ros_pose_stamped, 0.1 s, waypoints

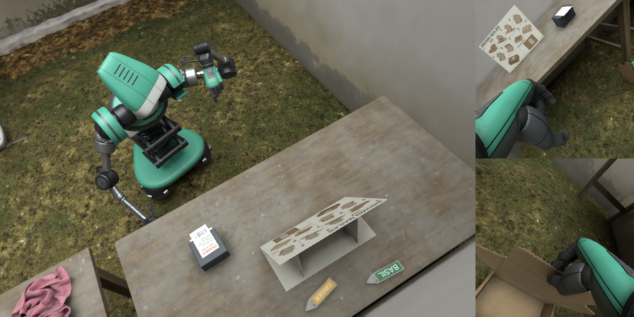R 526 -261 286, -2 1 -100, 33 94 0, 0, tips 14 39 124, 20 51 126, 5 52 125, -10 40 60, -21 39 55. L 474 251 958, 0 0 -100, -91 42 0, 36, tips 15 -12 124, 15 -82 126, 7 -44 74, -10 -41 66, -21 -39 60. Base. Camera 1425 -276 2049, -46 28 -84, 67 73 -13
right_pose: {position: {x: 0.5262, y: -0.2609, z: 0.2860}, orientation: {x: -0.168, y: -0.986, z: -0.002, w: 0.008}}
right_gripper: {position: 0.0000}
right_thumb: {thumb_x: 0.0144, thumb_y: 0.0394, thumb_z: 0.1240}
right_index: {index_x: 0.0203, index_y: 0.0513, index_z: 0.1256}
right_middle: {middle_x: 0.0054, middle_y: 0.0516, middle_z: 0.1249}
right_ring: {ring_x: -0.0095, ring_y: 0.0401, ring_z: 0.0597}
right_little: {little_x: -0.0211, little_y: 0.0394, little_z: 0.0546}
left_pose: {position: {x: 0.4741, y: 0.2513, z: 0.9583}, orientation: {x: -0.536, y: 0.844, z: 0.000, w: 0.001}}
left_gripper: {position: 0.0359}
left_thumb: {thumb_x: 0.0151, thumb_y: -0.0118, thumb_z: 0.1242}
left_index: {index_x: 0.0152, index_y: -0.0818, index_z: 0.1257}
left_middle: {middle_x: 0.0066, middle_y: -0.0436, middle_z: 0.0738}
left_ring: {ring_x: -0.0098, ring_y: -0.0408, ring_z: 0.0664}
left_little: {little_x: -0.0210, little_y: -0.0394, little_z: 0.0599}
base: {forward: 0.0000, left: 0.0000, turn_left: 0.000}

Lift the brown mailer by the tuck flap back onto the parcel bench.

right_pose: {position: {x: 0.5264, y: -0.2615, z: 0.2866}, orientation: {x: -0.169, y: -0.986, z: -0.002, w: 0.008}}
right_gripper: {position: 0.0006}
right_thumb: {thumb_x: 0.0193, thumb_y: 0.0691, thumb_z: 0.1100}
right_index: {index_x: 0.0194, index_y: 0.0347, index_z: 0.1177}
right_middle: {middle_x: 0.0052, middle_y: 0.0383, middle_z: 0.1173}
right_ring: {ring_x: -0.0095, ring_y: 0.0410, ring_z: 0.0567}
right_little: {little_x: -0.0211, little_y: 0.0404, little_z: 0.0526}
left_pose: {position: {x: 0.4738, y: 0.2514, z: 0.9577}, orientation: {x: -0.536, y: 0.844, z: 0.000, w: 0.001}}
left_gripper: {position: 0.0360}
left_index: {index_x: 0.0152, index_y: -0.0820, index_z: 0.1257}
left_middle: {middle_x: 0.0066, middle_y: -0.0436, middle_z: 0.0739}
left_little: {little_x: -0.0217, little_y: -0.0395, little_z: 0.0594}
base: {forward: -0.0001, left: -0.0003, turn_left: 0.000}
